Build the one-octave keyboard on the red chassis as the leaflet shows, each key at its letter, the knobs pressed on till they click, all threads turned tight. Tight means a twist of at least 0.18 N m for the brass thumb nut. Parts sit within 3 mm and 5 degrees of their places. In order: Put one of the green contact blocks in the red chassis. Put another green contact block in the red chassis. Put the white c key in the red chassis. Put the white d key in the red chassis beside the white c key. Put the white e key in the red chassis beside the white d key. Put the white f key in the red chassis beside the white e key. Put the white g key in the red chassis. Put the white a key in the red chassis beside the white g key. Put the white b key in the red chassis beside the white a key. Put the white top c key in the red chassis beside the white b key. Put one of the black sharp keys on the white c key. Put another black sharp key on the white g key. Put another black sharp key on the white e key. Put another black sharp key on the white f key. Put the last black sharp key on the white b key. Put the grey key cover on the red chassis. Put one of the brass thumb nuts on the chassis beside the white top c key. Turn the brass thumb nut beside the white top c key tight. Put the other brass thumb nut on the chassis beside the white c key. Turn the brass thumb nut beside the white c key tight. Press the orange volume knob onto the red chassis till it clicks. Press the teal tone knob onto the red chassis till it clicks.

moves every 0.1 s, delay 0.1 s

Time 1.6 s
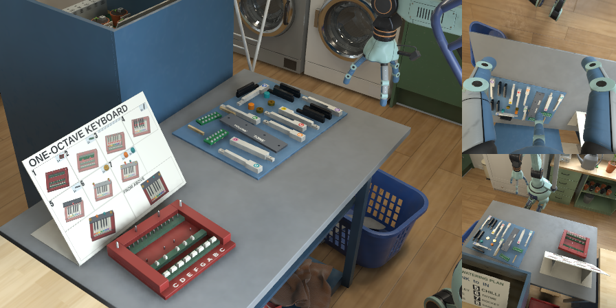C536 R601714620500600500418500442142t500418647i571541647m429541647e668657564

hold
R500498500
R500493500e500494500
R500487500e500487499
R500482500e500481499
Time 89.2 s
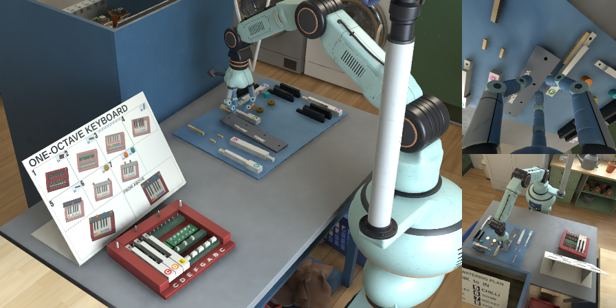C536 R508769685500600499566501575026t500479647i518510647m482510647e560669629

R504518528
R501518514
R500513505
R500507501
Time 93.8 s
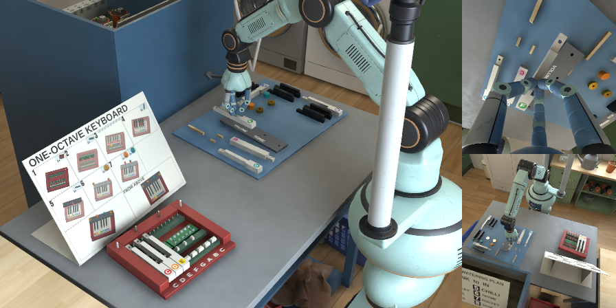C536 R504762656498600500566501575001t500487646i506503646m495503646e559647609

R488500440
R487500440498500500500
R486500439
R486500440
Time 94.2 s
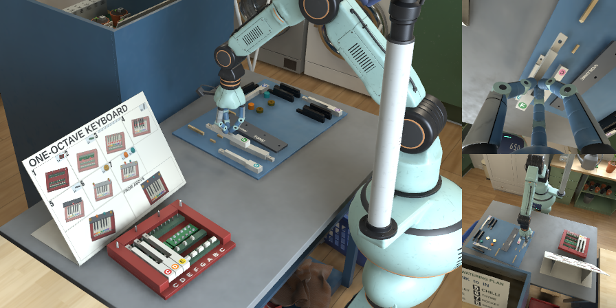C536 R498762630499600499566502575001t500487646i506503646m495503646e557641597

R486500441
R485500441
R484500441499500501500
R483500441498501501500
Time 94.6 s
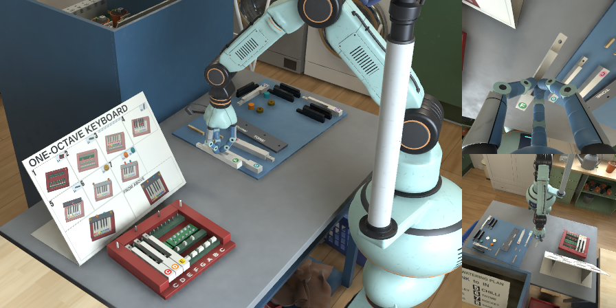C536 R492762604499600499566502575001t500487646i506503646m495503646e553639585

R483500442
R482500442
R481500441
R481500441
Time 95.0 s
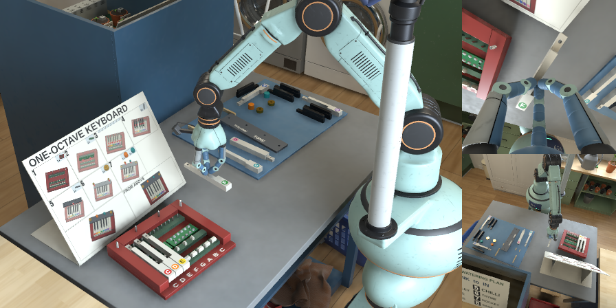C536 R484762579498600498567503574001t500487646i506503646m495503646e549640573

R480500442
R480500443498500501500
R479500442
R478500443
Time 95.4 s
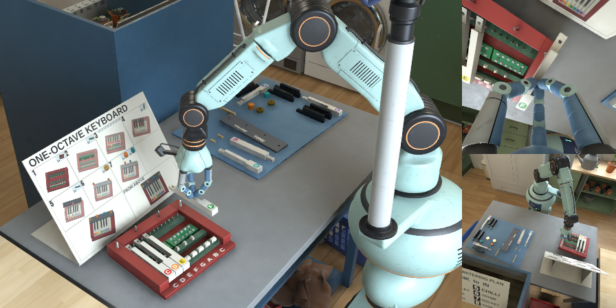C536 R475762553498600497567504574001t500487646i506503646m495503646e544645560

R479503447
R481507452
R486514465499501501500
R491519480
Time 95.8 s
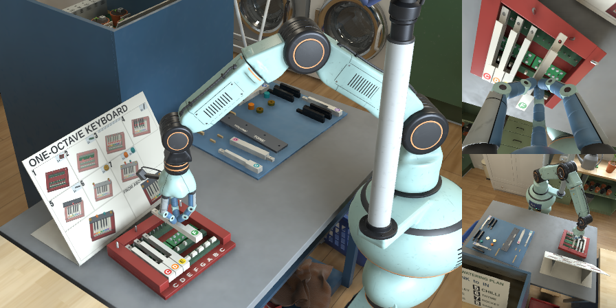C536 R467764531498600497567504574001t500487646i506503646m495503646e538653550

R496516492
R499510498
hold
R500501500
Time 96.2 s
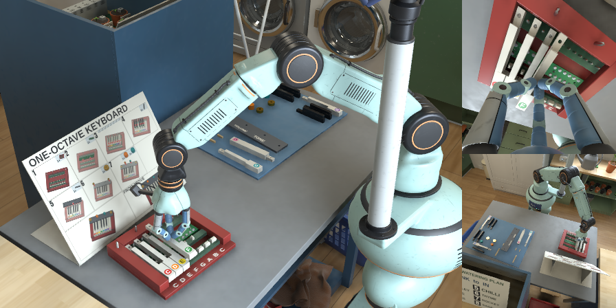C536 R465770528497600496568505574001t500487646i506503646m495503646e536657549

hold
hold
R500501500
R500503500499499500500
R500503500
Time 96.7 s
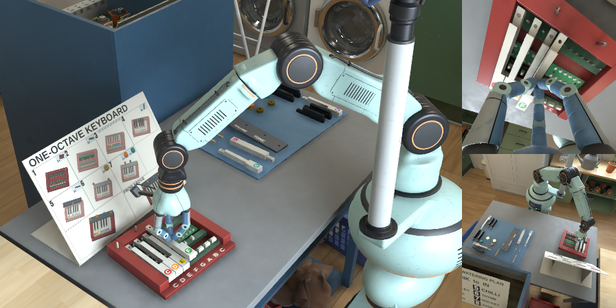C536 R465771528497600495567506574001t500487646i506503646m495503646e536657549

R500503500
R500504500
R500506500
R500507500
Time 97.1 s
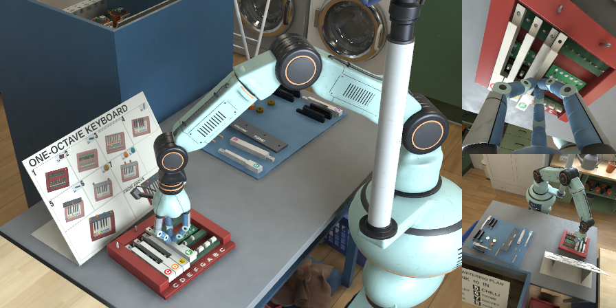C536 R465772528497600495567506574001t500487646i506503646m495503646e535658549

R500506500
R500504500
R500503500
hold
